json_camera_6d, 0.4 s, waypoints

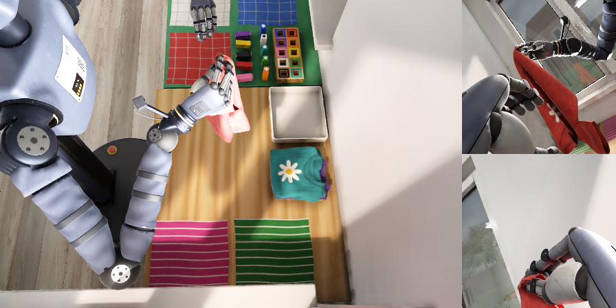R -23 -210 848, 37 -86 35, 72 3 -70, 0, tips 14 37 126, 24 50 126, 5 51 126, -10 43 56, -22 42 51. L -94 -364 1138, 11 97 22, -8 -21 97, 60, tips 15 -10 124, 21 -84 126, 4 -84 125, -13 -85 122, -28 -86 109. Base. Camera 1985, 1 -37 -93
{"right": {"position": [-0.023, -0.210, 0.848], "rotation": [-0.588, -0.509, -0.628, 0.718, 0.028, -0.695], "gripper": 0.000, "thumb": [0.014, 0.037, 0.126], "index": [0.024, 0.050, 0.126], "middle": [0.005, 0.051, 0.126], "ring": [-0.010, 0.043, 0.056], "little": [-0.022, 0.042, 0.051]}, "left": {"position": [-0.094, -0.364, 1.138], "rotation": [-0.991, 0.123, -0.053, -0.079, -0.214, 0.974], "gripper": 0.060, "thumb": [0.015, -0.010, 0.124], "index": [0.021, -0.084, 0.126], "middle": [0.004, -0.084, 0.125], "ring": [-0.013, -0.085, 0.122], "little": [-0.028, -0.086, 0.109]}, "base": [0.000, 0.000, 0.000]}

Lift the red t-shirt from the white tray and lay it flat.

{"right": {"position": [-0.010, -0.239, 0.791], "rotation": [-0.625, -0.580, -0.522, 0.665, -0.047, -0.745], "gripper": 0.000, "thumb": [0.019, 0.075, 0.108], "index": [0.019, 0.033, 0.117], "middle": [0.005, 0.036, 0.117], "ring": [-0.010, 0.042, 0.056], "little": [-0.021, 0.041, 0.052]}, "left": {"position": [-0.074, -0.351, 1.193], "rotation": [-0.971, 0.220, -0.091, -0.123, -0.135, 0.983], "gripper": 0.059, "thumb": [0.015, -0.010, 0.124], "index": [0.021, -0.084, 0.126], "middle": [0.004, -0.085, 0.125], "ring": [-0.012, -0.084, 0.122], "little": [-0.028, -0.087, 0.109]}, "base": [0.000, 0.000, 0.000]}
